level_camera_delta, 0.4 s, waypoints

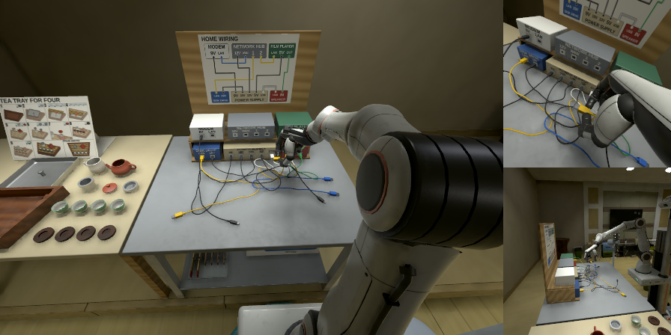R 111 530 629, -31 95 -4, -12 1 99, 1, tips 24 50 154, 26 82 157, 9 64 89, -14 61 79, -31 59 72. Base. Head -2 42. Camera 651, 0 67 74, 100 0 0

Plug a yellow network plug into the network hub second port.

R479494539501555499499t501507497i501494497m500500501r500500500l501500500
